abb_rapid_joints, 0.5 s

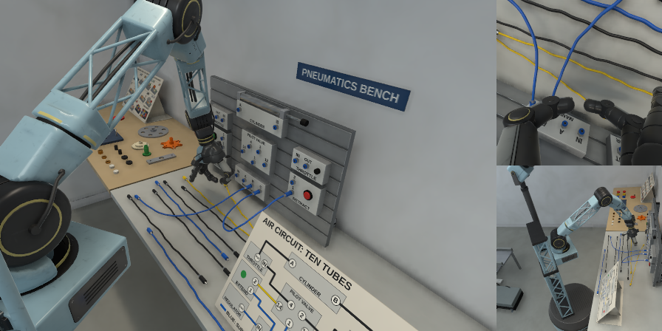R joints 12 51 17 98 -49 39 -35, 771 -67 103, 7 -26 -96, 29 93 -24, 14, tips 0 -20 158, 30 124 157, 0 18 160, -30 125 157. Torso joints 602. Base. Camera -202 -471 769, 84 25 -49, 31 -95 5
MoveAbsJ [11.7,50.9,16.8,97.8,-48.8,38.9,-34.8], vmax, fine, tool0;
g_MoveTo 14.3;
Set_thumb [0.0,-20.0,158.3];
Set_index [30.3,124.3,157.1];
Set_middle [0.0,17.6,160.0];
Set_ring [-30.3,124.7,157.0];
Set_torso [602.3];
Set_base [0.0,0.0,0.0];

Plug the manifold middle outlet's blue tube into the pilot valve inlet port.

MoveAbsJ [11.7,49.9,26.8,106.3,-53.8,32.7,-54.1], vmax, fine, tool0;
g_MoveTo 14.2;
Set_thumb [0.0,-19.9,158.4];
Set_index [30.3,124.4,157.0];
Set_middle [0.0,17.3,159.8];
Set_ring [-30.3,124.8,157.3];
Set_base [0.2,0.0,0.0];
